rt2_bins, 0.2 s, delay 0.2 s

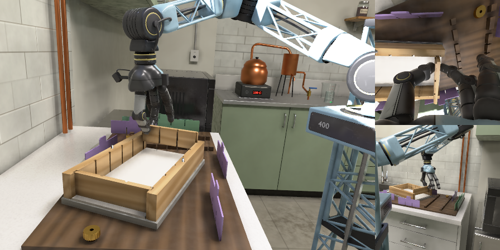R 630 -282 114, -8 -3 -100, -69 -72 8, 5, tips 0 -16 175, 30 99 175, 0 13 177, -30 96 176. Camera 865 461 331, -42 -87 -26, -90 42 6

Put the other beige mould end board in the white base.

0 128 128 121 128 128 128 255 128 128 128 128 128 128 128 128 128 128 128 128
